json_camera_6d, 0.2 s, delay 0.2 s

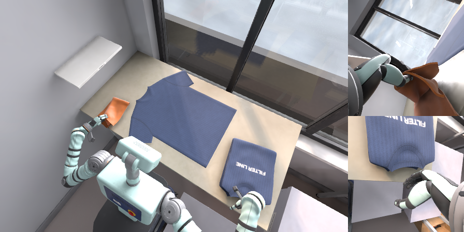R 313 468 895, -51 61 61, 80 10 59, 43, tips 13 12 104, 18 67 105, 3 67 105. L -467 12 1195, 40 -29 87, -56 67 48, 0, tips 15 -34 103, 19 -46 105, 7 -45 104. Base. Camera 1151, -3 -46 -89
{"right": {"position": [0.313, 0.468, 0.895], "rotation": [-0.299, -0.788, 0.538, 0.805, 0.095, 0.586], "gripper": 0.043, "thumb": [0.013, 0.012, 0.104], "index": [0.018, 0.067, 0.105], "middle": [0.003, 0.067, 0.105]}, "left": {"position": [-0.467, 0.012, 1.195], "rotation": [0.726, 0.679, -0.105, -0.562, 0.674, 0.479], "gripper": 0.000, "thumb": [0.015, -0.034, 0.103], "index": [0.019, -0.046, 0.105], "middle": [0.007, -0.045, 0.104]}, "base": [0.000, 0.000, 0.000]}

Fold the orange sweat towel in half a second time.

{"right": {"position": [0.313, 0.468, 0.895], "rotation": [-0.299, -0.788, 0.538, 0.805, 0.095, 0.586], "gripper": 0.042, "thumb": [0.013, 0.012, 0.104], "index": [0.018, 0.067, 0.105], "middle": [0.003, 0.067, 0.105]}, "left": {"position": [-0.481, 0.020, 1.210], "rotation": [0.733, 0.663, -0.149, -0.534, 0.697, 0.478], "gripper": 0.000, "thumb": [0.018, -0.067, 0.082], "index": [0.016, -0.023, 0.091], "middle": [0.004, -0.034, 0.098]}, "base": [0.000, 0.000, 0.000]}
